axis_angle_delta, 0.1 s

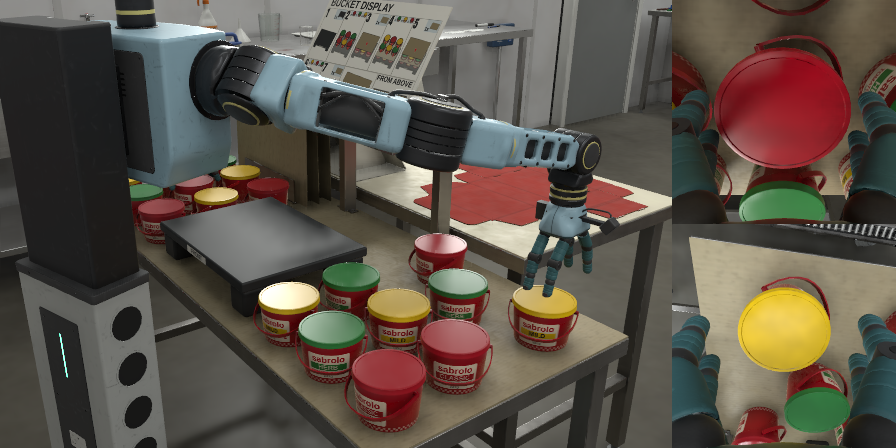R 426 -601 137, 0 -1 -100, -99 17 0, 112, tips 19 -66 131, 19 66 131, -19 66 131, -19 -66 131. L 526 446 85, -1 -1 -100, -95 30 0, 112, tips 19 66 131, 19 -66 131, -19 -66 131, -19 66 131. Base. Camera -692 -965 675, 74 56 -37, 60 -80 -1

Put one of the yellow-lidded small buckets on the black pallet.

right position: 0.0 0.0 0.0; thumb: 0.0 0.0 0.0; index: 0.0 0.0 0.0; middle: 0.0 0.0 0.0; ring: 0.0 0.0 0.0
left position: 0.1 0.0 -1.8; rotation: 0.53 -0.83 -0.14 0.4; thumb: 0.0 0.0 0.0; ring: 0.0 0.0 0.0
base: 0.0 0.0 0.0
